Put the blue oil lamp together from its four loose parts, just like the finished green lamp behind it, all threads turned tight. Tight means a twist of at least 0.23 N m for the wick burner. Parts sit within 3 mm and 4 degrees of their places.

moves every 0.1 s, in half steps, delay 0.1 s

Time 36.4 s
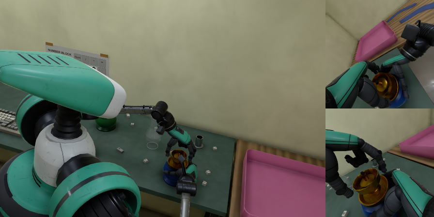C529 R534699479452550573584500555096t516481618i522599626m504602626r487600622l472599605e523681346 L533684477499600498400499500080t515501624i523406625m506406626r490460566l478460558e432654508

L501500502499394502500l501501501
L499500502499394502500e568508471
L499500502501394502500
L499500502501396502500
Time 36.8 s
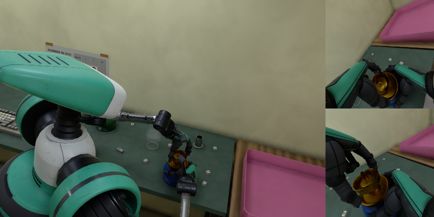C529 R534699479452549573584500555096t516481618i522599626m504602626r487600622l472599605e523681346 L533684477500600496430498429080t515501624i523406625m506406626r490460566l479461559e442657503

L501500498501412504500e574468473
L501500496501430504500e563406505
L499498502501436504500e553380511
Rt497514504i496482503m502491501r503496501 L497498503499428504500e554380494
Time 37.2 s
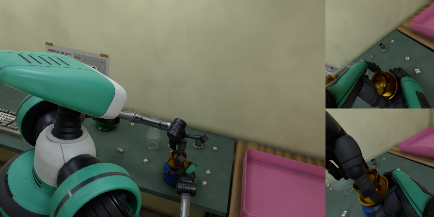C529 R534699479452549573584500555096t516481618i522599626m504602626r487600622l472599605e523681346 L533684477500600497478498402080t515501624i523406625m506406626r490460566l479461560e457650498

L498498501499412504500e560388471
L499498502499400504500e560406454
Ri496480503r502497501 L499498502499394504500e552430446
L500498500497402503500e541456451
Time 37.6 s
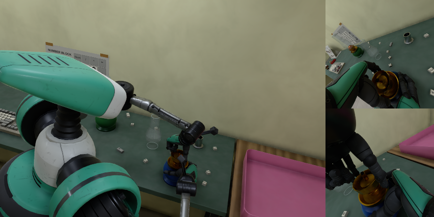C529 R534699479453550573584500555096t516481618i522600626m505602626r488601623l472599605e523681346 L532684477500600498541498409080t515501624i523406625m506406626r490460566l479461560e469627493

L500498500498418501500e532478461
L500500500499444502500e518490474
Ri497480503r502498500 L500498500499476502500
hold
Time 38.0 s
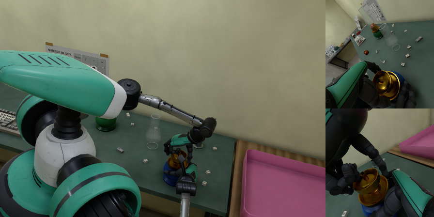C529 R534699479453550573584500555096t516481618i521600626m505602626r488601623l472599605e523682346 L532684477500600498587500450080t515501624i523406625m506406626r490460566l479461560e476620485

L500502500498500499500
hold
L500500500501502498500t500493500i500505500m500505500
L500500500504504499500t500487500i500511500m500511500e501490498
